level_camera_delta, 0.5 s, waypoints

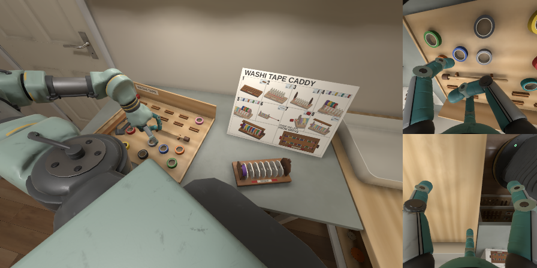R 537 443 -177, 0 100 0, -75 0 66, 142, tips 0 -82 147, 71 41 147, -71 41 147. L -203 504 396, 22 97 -3, -97 22 1, 57, tips 0 -29 102, 36 -21 147, -35 -20 147. Base. Head 42 52. Camera 594, 0 78 62, 100 0 0

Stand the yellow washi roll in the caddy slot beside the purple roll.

R500500500500500500500 L351539491502501452499t500500500i500500500m500500500 B500500500 E499500
